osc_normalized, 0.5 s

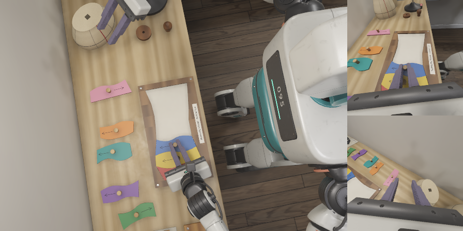R 553 -293 204, 60 31 -74, 46 -89 0, 46. L 403 57 31, 17 -68 -71, -97 -25 0, 14. Base. Camera 409 109 1039, -2 -15 -99, -99 15 -1

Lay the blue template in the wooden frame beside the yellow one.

[0.000, 0.000, 0.000, 0.000, 0.000, 0.000, 0.28, 0.000, 0.000, 0.000, 0.000, 0.000, 0.000, 0.50, 0.000, 0.000, 0.000]
